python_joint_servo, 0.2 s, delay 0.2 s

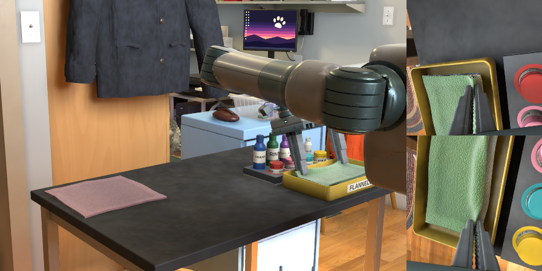R joints 91 54 -100 105 -77 93 -40, 497 -334 809, -34 0 -94, 94 0 -34, 5. L joints 94 -4 -105 78 117 -80 -14, 497 -141 808, -34 0 -94, 94 0 -34, 5. Torso joints 595. Base. Camera -535 1108 1274, 75 -63 -22, -64 -77 1
right.servo_j([1.589, 0.951, -1.746, 1.837, -1.341, 1.631, -0.695])
right.gripper.move(0.005)
left.servo_j([1.641, -0.069, -1.832, 1.362, 2.040, -1.397, -0.239])
left.gripper.move(0.005)
torso.move(0.595)
base.move(0.000, 0.000, 0.000)

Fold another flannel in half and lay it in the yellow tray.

right.servo_j([1.589, 0.951, -1.746, 1.836, -1.340, 1.631, -0.696])
right.gripper.move(0.019)
left.servo_j([1.641, -0.070, -1.832, 1.360, 2.040, -1.399, -0.240])
left.gripper.move(0.019)
